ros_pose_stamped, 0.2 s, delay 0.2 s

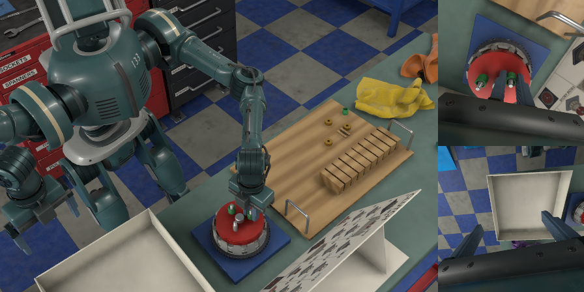R 360 -389 1187, 0 0 -100, 0 100 0, 110. L 561 22 976, 0 0 -100, 100 3 0, 19. Base. Camera 1023 -509 2032, -49 46 -74, 73 68 -6
right_pose: {position: {x: 0.3603, y: -0.3891, z: 1.1870}, orientation: {x: 0.000, y: 1.000, z: 0.001, w: 0.000}}
right_gripper: {position: 0.1100}
left_pose: {position: {x: 0.5607, y: 0.0225, z: 0.9763}, orientation: {x: -0.695, y: -0.719, z: 0.002, w: 0.001}}
left_gripper: {position: 0.0188}
base: {forward: 0.0000, left: 0.0000, turn_left: 0.000}

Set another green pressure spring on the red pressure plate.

left_pose: {position: {x: 0.5607, y: 0.0224, z: 0.9715}, orientation: {x: -0.695, y: -0.719, z: 0.002, w: 0.000}}
left_gripper: {position: 0.0318}
base: {forward: 0.0000, left: 0.0003, turn_left: 0.000}
